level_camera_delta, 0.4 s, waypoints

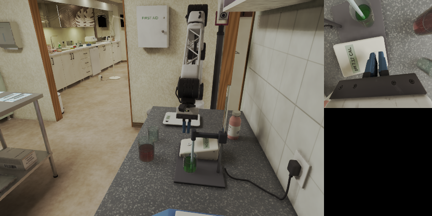R 106 436 781, -7 90 -43, -98 0 18, 7. Camera 553, 0 39 92, 100 1 0

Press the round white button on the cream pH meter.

R513433543501500500569
